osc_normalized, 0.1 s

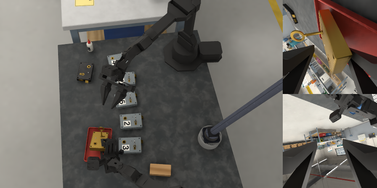R 439 -64 281, 42 80 -43, -82 54 20, 38. L 483 24 59, 45 -69 -56, 11 67 -74, 46. Camera 364 483 1400, -4 -46 -89, -100 6 2

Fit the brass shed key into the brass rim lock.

[0.000, 0.000, 0.000, 0.000, 0.000, 0.000, -0.17, -0.003, 0.020, -0.028, 0.004, 0.001, -0.003, -0.40]
